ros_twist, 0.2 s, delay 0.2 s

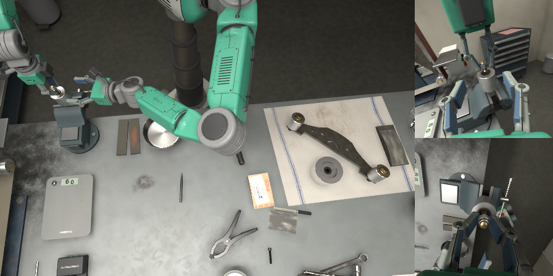R 544 -19 229, -1 -1 -100, -67 -75 1, 19. L 498 42 234, 60 -78 -20, -79 -61 0, 66. Base. Camera 500 662 1010, -24 -24 -94, -72 70 0

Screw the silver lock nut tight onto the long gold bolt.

right_twist: {linear: {x: -0.004, y: 0.002, z: 0.000}, angular: {x: -0.01, y: 0.00, z: 0.22}}
right_gripper: {position: 0.000}
left_twist: {linear: {x: 0.000, y: 0.000, z: 0.000}, angular: {x: 0.00, y: 0.00, z: 0.00}}
left_gripper: {position: 0.066}
cmd_vel: {linear: {x: 0.000, y: 0.000}, angular: {z: 0.00}}
